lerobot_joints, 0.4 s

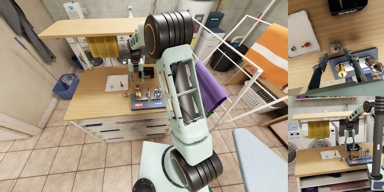R joints -31 40 -2 83 1 57 15, 529 280 109, 1 0 -100, 24 -97 0, 63. Torso joints 368. Camera -7 146 646, 60 9 -80, 15 -99 0
{"j1.pos": -30.8, "j2.pos": 39.8, "j3.pos": -2.1, "j4.pos": 82.5, "j5.pos": 1.4, "j6.pos": 57.4, "j7.pos": 14.5, "grip.pos": 45, "t1.pos": 367.7}

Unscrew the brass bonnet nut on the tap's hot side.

{"j1.pos": -38.9, "j2.pos": 35.6, "j3.pos": -12.8, "j4.pos": 86.7, "j5.pos": 8.2, "j6.pos": 58.5, "j7.pos": 57.0, "grip.pos": 36, "t1.pos": 367.7}
